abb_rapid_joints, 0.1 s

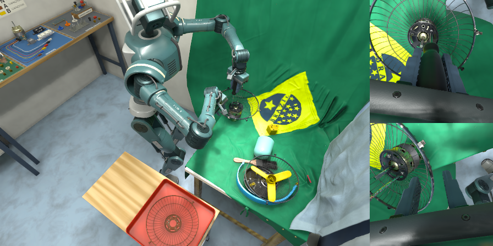R joints 77 41 -102 125 52 -61 -45, 382 -61 896, 28 30 -91, -62 -67 -41, 35. L joints 86 22 -90 95 -93 88 -62, 449 42 974, -1 -1 -100, -71 70 0, 29. Torso joints 434. Base. Camera 328 -888 1820, -11 61 -78, 99 14 -4
T_ROB_R: MoveAbsJ [76.5,40.5,-101.8,124.5,52.3,-61.3,-44.5], vmax, fine, tool0;
T_ROB_R: g_MoveTo 34.5;
T_ROB_L: MoveAbsJ [86.5,21.7,-90.5,94.8,-93.0,88.3,-61.6], vmax, fine, tool0;
T_ROB_L: g_MoveTo 29.4;
Set_torso [434.5];
Set_base [0.0,0.0,0.0];

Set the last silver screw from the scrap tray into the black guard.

T_ROB_R: MoveAbsJ [76.6,40.5,-101.7,124.5,52.4,-61.3,-44.6], vmax, fine, tool0;
T_ROB_L: MoveAbsJ [86.5,21.7,-91.0,94.8,-92.9,88.0,-91.6], vmax, fine, tool0;
T_ROB_L: g_MoveTo 0.0;
